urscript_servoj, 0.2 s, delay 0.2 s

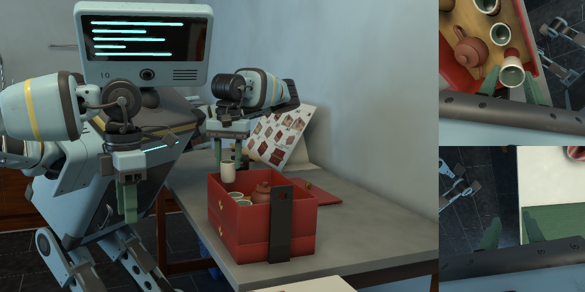R joints -3 114 58 119 115 -96 -13, 411 -337 191, 1 0 -100, 88 -48 1, 41. L joints 143 30 -79 124 115 -97 24, 356 87 182, 0 0 -100, -96 -28 0, 42. Torso joints 303. Base. Camera 955 -837 479, -55 81 -22, 83 56 1
servoj([-0.0531, 1.9821, 1.0151, 2.0839, 2.0097, -1.6739, -0.2235]) # right
rq_move(161) # right
servoj([2.4893, 0.5178, -1.3819, 2.1606, 2.0051, -1.6973, 0.4133]) # left
rq_move(157) # left
set_torso([0.303])
set_base([0.000, 0.000, 0.0000])

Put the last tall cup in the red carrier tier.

servoj([2.4586, 0.5243, -1.4004, 2.1881, 1.9660, -1.6740, 0.4217]) # left
rq_move(162) # left
